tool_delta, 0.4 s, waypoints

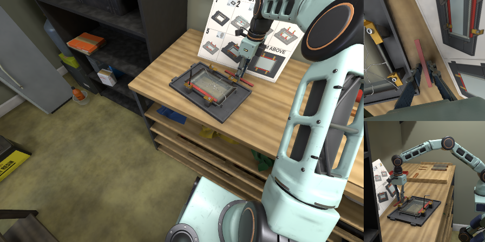R 280 490 567, 1 100 -1, 69 0 73, 21. Base. Head 30 58. Camera 1392, 0 85 53, 100 0 0

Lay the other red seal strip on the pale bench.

R500500488500500500506 B500500500
